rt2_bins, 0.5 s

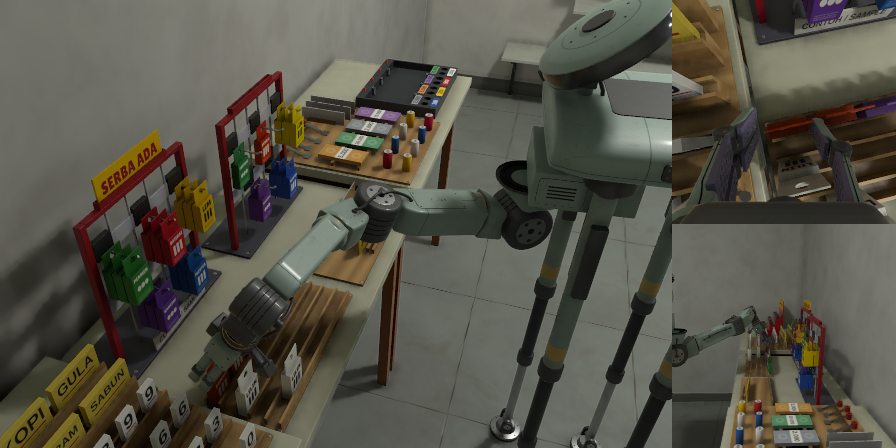R 755 484 863, 47 -17 -87, -34 -94 0, 61. Base. Camera 369 1159 1729, 18 -79 -59, -97 -23 0

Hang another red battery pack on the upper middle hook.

0 120 129 109 127 127 173 126 128 128 128
